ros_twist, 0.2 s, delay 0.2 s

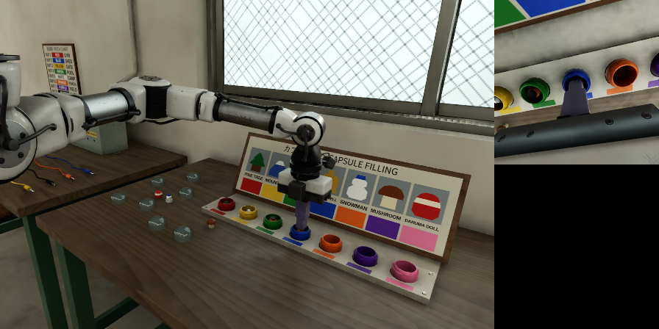R 739 -225 44, 1 -1 -100, 2 -100 1, 0. Base. Camera 137 -526 416, 75 58 -33, 62 -79 2

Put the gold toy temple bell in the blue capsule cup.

twist: {linear: {x: -0.005, y: 0.007, z: 0.000}, angular: {x: 0.00, y: 0.00, z: 0.00}}
gripper: {position: 0.000}
cmd_vel: {linear: {x: 0.000, y: 0.000}, angular: {z: 0.00}}
